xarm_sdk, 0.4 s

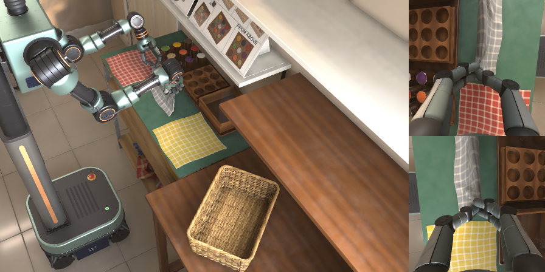R 575 -102 129, 19 38 -91, 98 0 20, 0, tips 0 -4 143, 12 1 143, -12 9 146. L 581 103 130, 19 -38 -91, -98 0 -20, 0, tips 0 5 143, 12 -3 144, -12 -8 146. Base. Camera -53 -1397 1484, 34 56 -76, 87 -50 3
right.set_servo_cartesian([575.1, -102.1, 129.4, 167.4, -21.6, 94.6])
right.set_gripper_position(0)
right.move_thumb(0.0, -4.2, 143.1)
right.move_index(11.5, 1.4, 143.4)
right.move_middle(-11.5, 8.6, 146.2)
left.set_servo_cartesian([581.4, 103.4, 130.4, -167.4, -21.6, -94.8])
left.set_gripper_position(0)
left.move_thumb(0.0, 4.7, 143.0)
left.move_index(11.5, -2.8, 143.6)
left.move_middle(-11.5, -7.8, 145.6)
base.move(0.0, 0.0, 0.0)

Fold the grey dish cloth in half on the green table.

right.move_thumb(0.0, 5.7, 138.1)
right.move_index(11.5, -2.2, 141.7)
right.move_middle(-11.5, -3.4, 141.2)
left.move_thumb(0.0, -3.3, 138.4)
left.move_index(11.5, 1.5, 141.7)
left.move_middle(-11.5, 2.0, 141.5)
